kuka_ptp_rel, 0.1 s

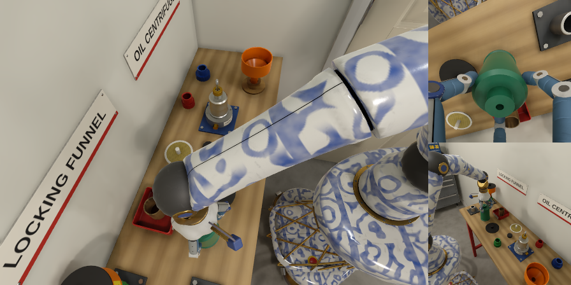R joints -3 27 5 97 -3 55 -12, 531 61 123, 0 -1 -100, 93 38 0, 68, tips 0 -42 146, 37 22 146, -35 21 146. Torso joints 524. Base. Camera 474 164 665, 3 -51 -86, -100 4 -6

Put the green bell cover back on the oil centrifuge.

PTP_REL {A1 1.58, A2 -1.59, A3 -0.14, A4 -0.53, A5 0.59, A6 2.08, A7 -1.78}
GRIP(52.9)
